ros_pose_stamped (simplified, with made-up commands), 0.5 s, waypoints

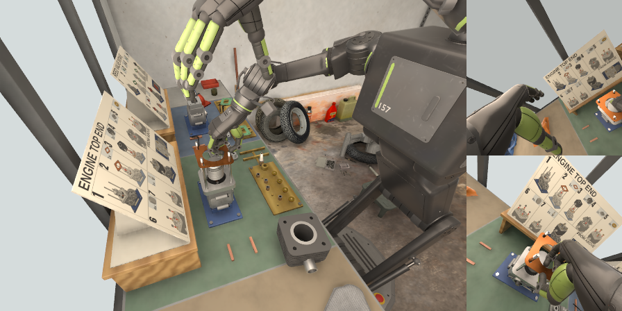R 501 -155 216, 0 1 -100, 100 2 0, 6, tips 17 31 108, 18 60 108, 6 45 63, -11 43 56, -22 42 51. L 529 27 507, 0 0 -100, -100 0 0, 96, tips 15 12 123, 21 -106 124, 4 -106 125, -13 -107 122, -28 -104 102. Base. Camera 610 320 623, -20 -73 -65, -95 30 -4
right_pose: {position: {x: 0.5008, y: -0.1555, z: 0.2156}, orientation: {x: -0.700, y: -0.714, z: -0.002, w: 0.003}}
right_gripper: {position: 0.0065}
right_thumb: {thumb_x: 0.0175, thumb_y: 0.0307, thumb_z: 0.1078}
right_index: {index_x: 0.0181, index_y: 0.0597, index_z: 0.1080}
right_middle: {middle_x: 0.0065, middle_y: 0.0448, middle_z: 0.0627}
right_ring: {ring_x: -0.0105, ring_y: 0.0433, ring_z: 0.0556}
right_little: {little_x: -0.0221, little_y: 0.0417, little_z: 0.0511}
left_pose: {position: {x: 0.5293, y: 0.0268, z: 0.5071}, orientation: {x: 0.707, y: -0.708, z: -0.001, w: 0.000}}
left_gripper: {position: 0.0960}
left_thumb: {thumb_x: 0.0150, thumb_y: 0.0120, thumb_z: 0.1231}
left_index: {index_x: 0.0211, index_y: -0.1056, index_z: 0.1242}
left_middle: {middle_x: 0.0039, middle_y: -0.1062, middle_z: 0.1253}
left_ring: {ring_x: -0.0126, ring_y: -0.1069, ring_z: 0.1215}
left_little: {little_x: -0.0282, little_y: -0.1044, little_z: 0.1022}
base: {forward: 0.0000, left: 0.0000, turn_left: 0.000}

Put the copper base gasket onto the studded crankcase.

right_pose: {position: {x: 0.5002, y: -0.1562, z: 0.2179}, orientation: {x: -0.700, y: -0.714, z: -0.003, w: 0.004}}
right_gripper: {position: 0.0000}
right_thumb: {thumb_x: 0.0174, thumb_y: 0.0367, thumb_z: 0.1043}
right_index: {index_x: 0.0196, index_y: 0.0531, index_z: 0.1045}
right_middle: {middle_x: 0.0065, middle_y: 0.0448, middle_z: 0.0626}
right_ring: {ring_x: -0.0102, ring_y: 0.0426, ring_z: 0.0559}
right_little: {little_x: -0.0213, little_y: 0.0408, little_z: 0.0520}
left_pose: {position: {x: 0.5292, y: 0.0263, z: 0.5072}, orientation: {x: 0.707, y: -0.708, z: -0.001, w: 0.000}}
